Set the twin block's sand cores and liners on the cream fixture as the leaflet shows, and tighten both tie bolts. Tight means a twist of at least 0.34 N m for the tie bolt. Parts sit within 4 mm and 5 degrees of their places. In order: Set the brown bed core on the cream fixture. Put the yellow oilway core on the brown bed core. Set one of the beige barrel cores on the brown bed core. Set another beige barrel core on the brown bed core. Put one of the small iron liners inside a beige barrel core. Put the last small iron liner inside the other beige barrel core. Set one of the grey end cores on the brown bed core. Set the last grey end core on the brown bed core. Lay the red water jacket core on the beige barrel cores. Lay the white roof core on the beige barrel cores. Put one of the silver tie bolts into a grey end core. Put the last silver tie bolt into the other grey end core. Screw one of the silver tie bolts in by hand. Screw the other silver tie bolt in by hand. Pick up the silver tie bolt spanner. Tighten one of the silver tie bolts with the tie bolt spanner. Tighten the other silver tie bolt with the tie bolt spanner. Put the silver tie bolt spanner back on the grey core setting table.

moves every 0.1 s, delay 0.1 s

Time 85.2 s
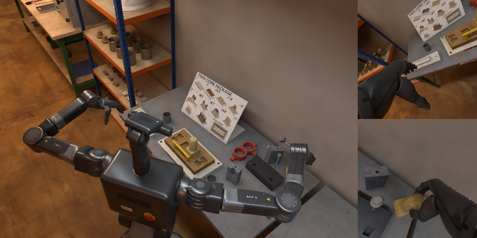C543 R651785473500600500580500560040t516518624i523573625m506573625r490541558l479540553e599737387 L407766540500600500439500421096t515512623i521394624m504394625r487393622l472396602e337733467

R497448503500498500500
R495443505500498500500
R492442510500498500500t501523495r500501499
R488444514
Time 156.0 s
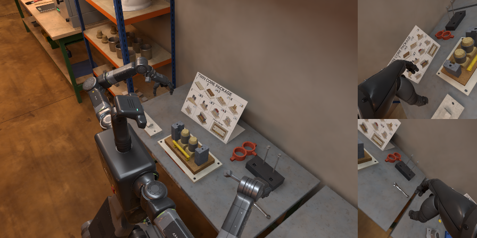C543 R571749403500600501568499573050t515514624i523579626m506580626r490540566l478539559e515733327 L477749574500600501402500481079t515500624i523406625m506406625r490460566l478461560e383733568

B499543422
B499542424
B499541427
B499538432
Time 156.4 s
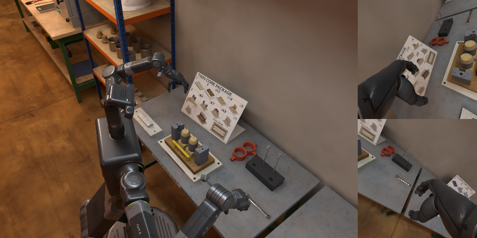C543 R549749391500600500584500555050t515514624i523579626m506580626r490540566l478539559e477733330 L498749579500600500400500505079t515500624i523406625m506406625r490460566l478461560e405733596

B499535437
B499531445
B499526454
B499521463
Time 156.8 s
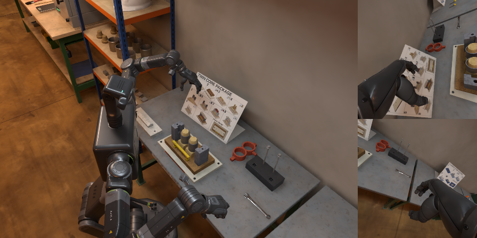C543 R530749386500600500593500538050t515514624i523579626m506580626r490540566l478539559e447733339 L516750580500600500403500524079t515500624i523406625m506406625r490460566l478461560e428733614

B499514474
B499508485
hold
hold
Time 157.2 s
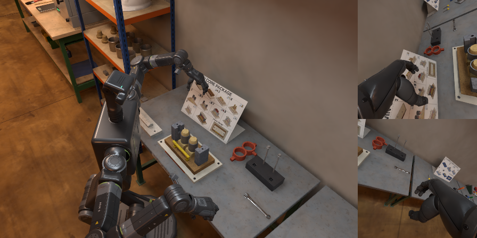C543 R521749385500600500595500530050t515514624i523579626m506580626r490540566l478539559e434732345 L524750579500600500405500532079t515500624i523406625m506406625r490460566l478461560e439733620

hold
hold
hold
L505495498500502500500t500499500i500502500m500502500
